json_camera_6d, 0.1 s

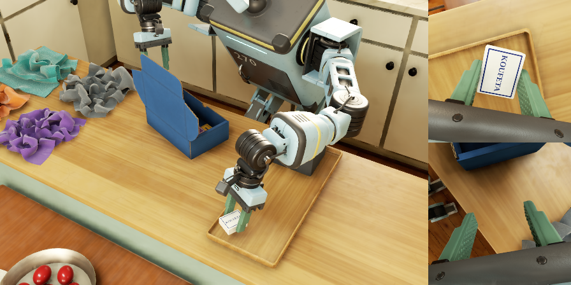R -186 -241 1622, 9 94 33, -79 27 -54, 60. L 50 187 1209, -20 82 53, -51 -55 66, 44. Base. Camera 987, -1 -76 -65
{"right": {"position": [-0.186, -0.241, 1.622], "rotation": [0.599, 0.210, -0.772, -0.795, 0.270, -0.543], "gripper": 0.060}, "left": {"position": [0.050, 0.187, 1.209], "rotation": [-0.833, 0.140, -0.534, -0.515, -0.549, 0.658], "gripper": 0.044}, "base": [0.000, 0.000, 0.000]}

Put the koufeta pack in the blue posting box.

{"right": {"position": [-0.186, -0.243, 1.621], "rotation": [0.600, 0.209, -0.772, -0.795, 0.269, -0.544], "gripper": 0.060}, "left": {"position": [0.052, 0.141, 1.192], "rotation": [-0.832, 0.144, -0.536, -0.518, -0.548, 0.657], "gripper": 0.041}, "base": [0.000, 0.000, 0.000]}
